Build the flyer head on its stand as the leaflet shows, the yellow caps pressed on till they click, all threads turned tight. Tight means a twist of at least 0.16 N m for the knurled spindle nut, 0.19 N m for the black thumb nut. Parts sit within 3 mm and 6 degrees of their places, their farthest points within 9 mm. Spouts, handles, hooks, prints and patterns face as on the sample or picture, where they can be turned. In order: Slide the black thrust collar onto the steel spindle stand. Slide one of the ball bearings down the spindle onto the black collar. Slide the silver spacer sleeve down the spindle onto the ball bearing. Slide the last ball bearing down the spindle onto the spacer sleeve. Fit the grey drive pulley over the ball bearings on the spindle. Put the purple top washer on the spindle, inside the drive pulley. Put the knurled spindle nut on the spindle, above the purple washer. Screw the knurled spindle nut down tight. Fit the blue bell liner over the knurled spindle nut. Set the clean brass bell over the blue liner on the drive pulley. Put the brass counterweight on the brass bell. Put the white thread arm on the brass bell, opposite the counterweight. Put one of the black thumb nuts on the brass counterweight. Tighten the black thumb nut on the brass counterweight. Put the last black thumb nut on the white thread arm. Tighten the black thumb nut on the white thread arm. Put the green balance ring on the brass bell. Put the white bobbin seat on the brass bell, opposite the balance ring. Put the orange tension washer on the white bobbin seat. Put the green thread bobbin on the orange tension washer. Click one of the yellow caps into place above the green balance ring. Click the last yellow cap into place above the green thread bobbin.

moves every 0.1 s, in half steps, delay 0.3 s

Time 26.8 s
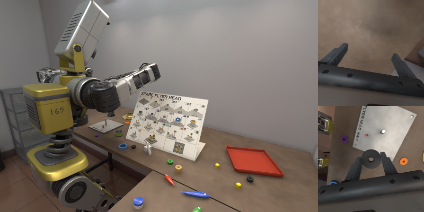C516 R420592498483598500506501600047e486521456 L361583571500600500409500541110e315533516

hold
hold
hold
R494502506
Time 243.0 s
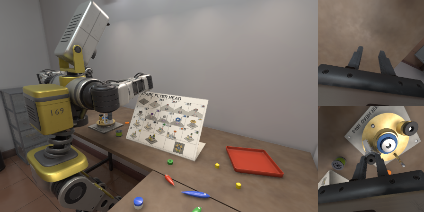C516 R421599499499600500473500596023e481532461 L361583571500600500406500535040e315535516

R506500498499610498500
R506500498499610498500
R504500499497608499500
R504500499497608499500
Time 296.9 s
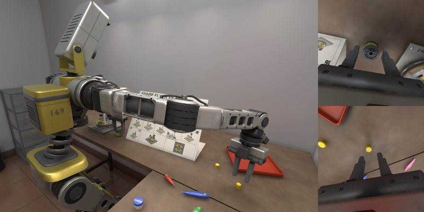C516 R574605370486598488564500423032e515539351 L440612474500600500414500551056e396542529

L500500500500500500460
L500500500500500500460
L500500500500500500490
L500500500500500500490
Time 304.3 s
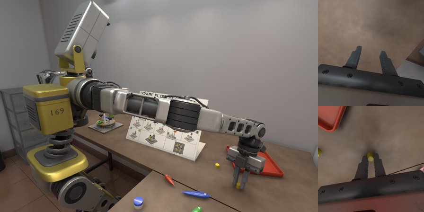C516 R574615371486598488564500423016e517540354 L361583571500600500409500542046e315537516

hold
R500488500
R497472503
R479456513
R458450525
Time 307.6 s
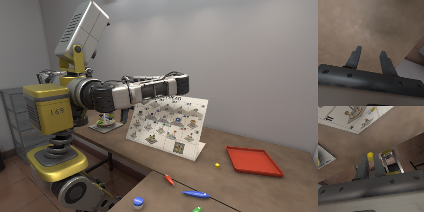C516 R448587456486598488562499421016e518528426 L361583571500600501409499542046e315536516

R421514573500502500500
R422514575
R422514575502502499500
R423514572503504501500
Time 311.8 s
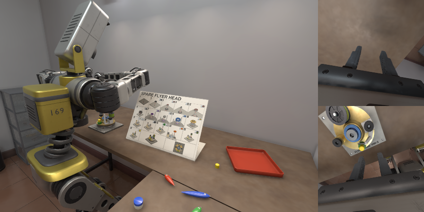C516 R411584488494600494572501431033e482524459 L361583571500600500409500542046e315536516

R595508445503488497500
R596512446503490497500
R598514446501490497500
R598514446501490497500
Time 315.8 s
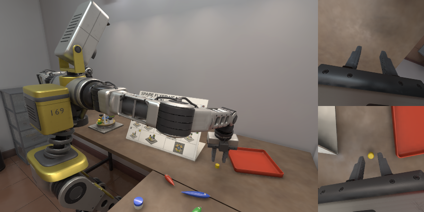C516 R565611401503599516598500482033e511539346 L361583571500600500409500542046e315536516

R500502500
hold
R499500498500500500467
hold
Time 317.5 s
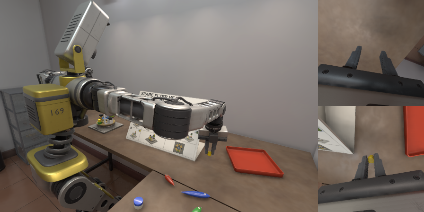C516 R552599408504599516598499482016e507538341 L361583571500600500409500542046e315536516

R409458550e508500512
R409458550e515496520
R409460550
R409460550
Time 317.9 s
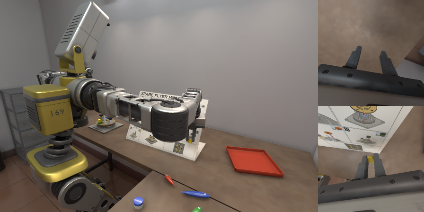C516 R532590419504599516598499482016e507539341 L361583571500600501409500542046e315536516

R409460550
R410464553
R412470557e545470582
R411478562
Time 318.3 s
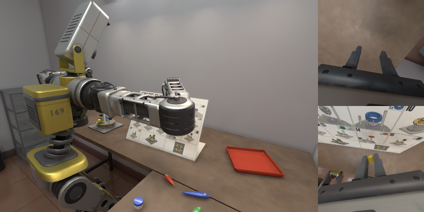C516 R512581430504599516598499482016e514537349 L361583571500600501409499542046e315536516

R412482564
R413490567
R416494571e516460634
R417502574
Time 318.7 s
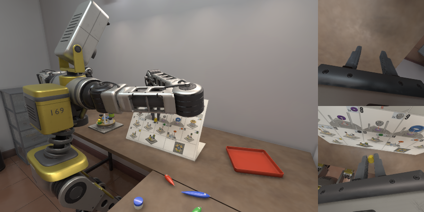C516 R492576443504599516598499483016e524530371 L361583571500600501409499542046e315536516

R420506576
R421510577
R421512579
R421512579
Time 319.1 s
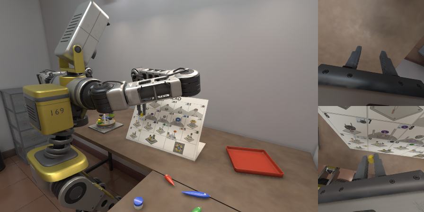C516 R474576459504599516598499482016e525522401 L361583571500600501409499542046e315536516

R423512577e446492609
R423512579e440492598
R423512579
R423512579
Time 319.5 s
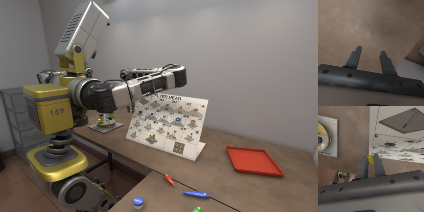C516 R456578476504599516598499482016e515520429 L361583571500600501409499542046e315536516

R425512578
R425512578
R425512578
R430512574
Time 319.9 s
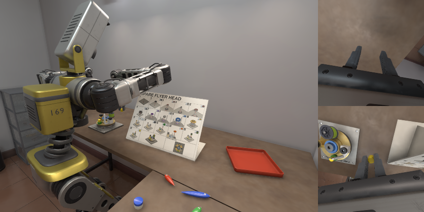C516 R439581493504599516598499482016e499521448 L361583571500600501409499542046e315536516

R440510565
R457506548
R474504530
R491502516
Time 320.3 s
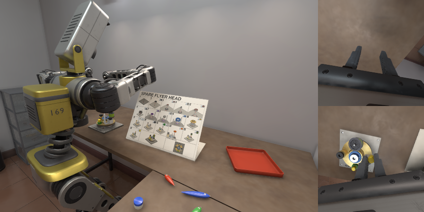C516 R423584509504599516598499482016e481524459 L361583571500600501409499542046e315536516

R497500505
hold
hold
R500504506
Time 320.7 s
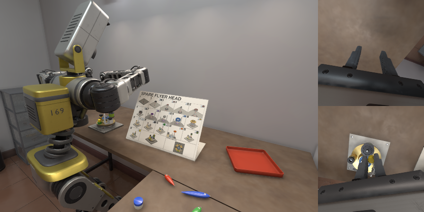C516 R420584513504599517598499482016e476525461 L361583571500600501409500542046e315536516

R496510512
R492518515
R492524520
R494524515
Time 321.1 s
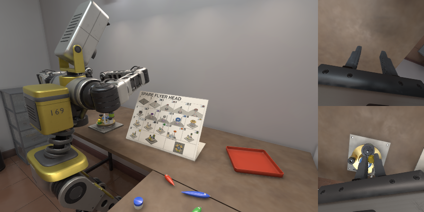C516 R419585514503599516598500482016e475526462 L361583571500600500409500542046e315536516

R497520505
R500514500500500500500
R499514498
R500514500
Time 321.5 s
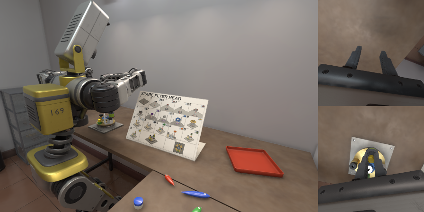C516 R418590517504599516598499482016e472529463 L361583571500600500409500542046e315536516

R500514500
R500514500
R499518498
hold
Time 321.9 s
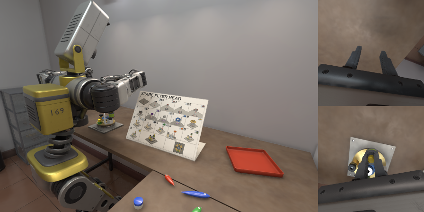C516 R418592517503599517598500482016e472530463 L361583571500600501409500542046e315536516

hold
R499516498
hold
R499514498498500501510
R499508498498500501507
R500494500
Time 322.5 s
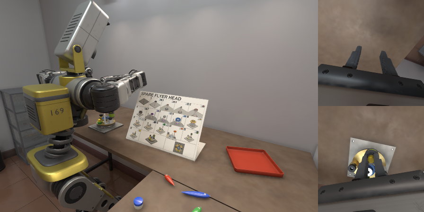C516 R418592517504598517598500482016e472530463 L361583571500600501409500542046e315536516

hold
R500494500
R500486500
R503472501
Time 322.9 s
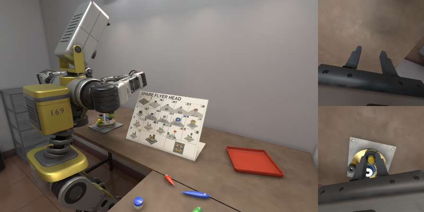C516 R418593517503599516598500482023e472530463 L361583571500600500409500542046e315536516

R516454503
R534442506500500500518
R563450512
R590470516
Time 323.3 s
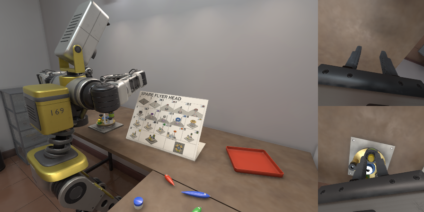C516 R419588517503599516598500482023e473527463 L361583571500600501409500542046e315536516

R603482518
R603486518
R604488514
R606490507
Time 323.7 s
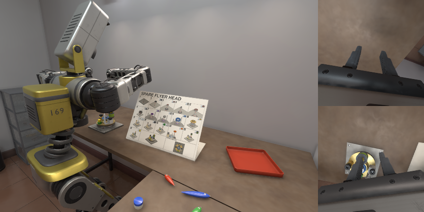C516 R434579520503599516598500482041e484524458 L361583571500600500409500542046e315536516

R606494496
R606500488
R603504480
R601506474
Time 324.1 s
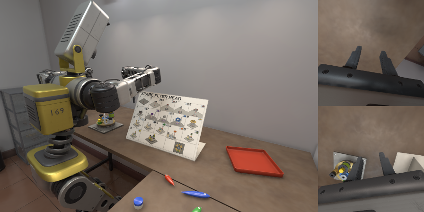C516 R457576522503599516598500482041e496524451 L361583571500600500409500542046e315536516

R599510467
R596514459
R595516455
R592516454
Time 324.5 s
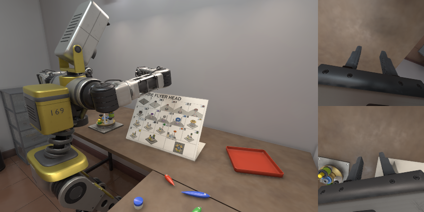C516 R480577517503599516598500482041e508526440 L361583571500600500409500542046e315536516

R585514459
R576512464
R554510473
R532506483
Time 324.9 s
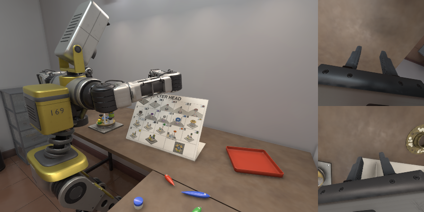C516 R501581507503599517598500482041e518529427 L361583571500600500409500542046e315536516

R515502493
hold
hold
hold
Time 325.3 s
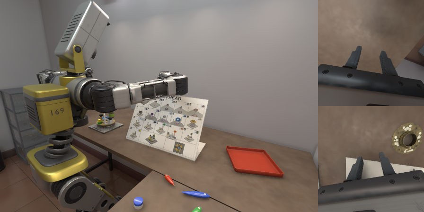C516 R511583502503599516598500482041e520530422 L361583571500600500409500542046e315536516

hold
hold
hold
hold
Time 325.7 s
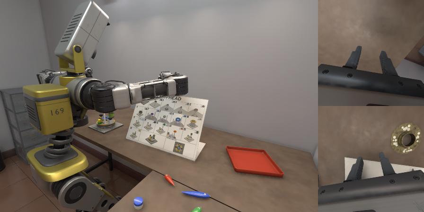C516 R511583502503599516598500482041e520530422 L361583571500600500409500542046e315536516

hold
hold
hold
hold
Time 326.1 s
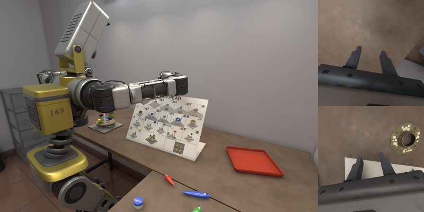C516 R511583502503599516598500482041e520530422 L361583571500600500409500542046e315536516

done
